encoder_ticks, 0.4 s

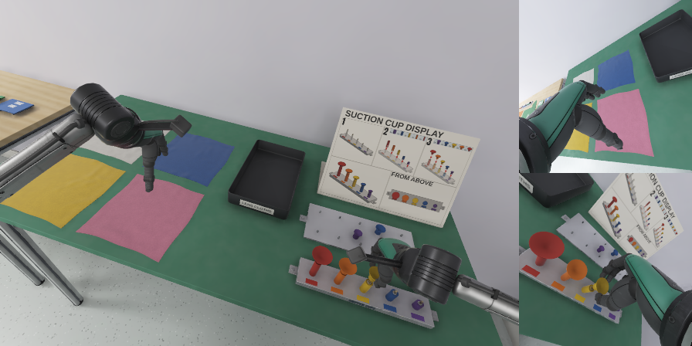R joints -37 102 38 132 53 -74 75, 446 -319 106, -4 -13 -99, 95 -32 0, 31, tips 16 23 125, 24 69 126, 6 69 125, -10 41 62, -21 40 56. L joints 90 43 -64 90 59 -84 42, 623 192 228, 0 0 -100, -100 -1 0, 96, tips 15 12 123, 21 -106 124, 4 -106 125, -13 -107 122, -28 -104 102. Torso joints 243. Base. Camera 191 21 619, 74 -11 -67, -4 -99 11
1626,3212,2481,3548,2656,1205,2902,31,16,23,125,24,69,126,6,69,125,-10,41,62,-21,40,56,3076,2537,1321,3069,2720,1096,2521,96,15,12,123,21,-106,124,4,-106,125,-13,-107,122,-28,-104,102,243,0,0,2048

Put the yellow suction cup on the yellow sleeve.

1622,3230,2482,3538,2671,1202,2900,16,16,26,125,24,66,125,6,67,124,-10,41,63,-21,40,57,3076,2537,1321,3068,2720,1096,2521,96,15,12,123,21,-106,124,4,-106,125,-13,-107,122,-28,-104,102,243,0,0,2048
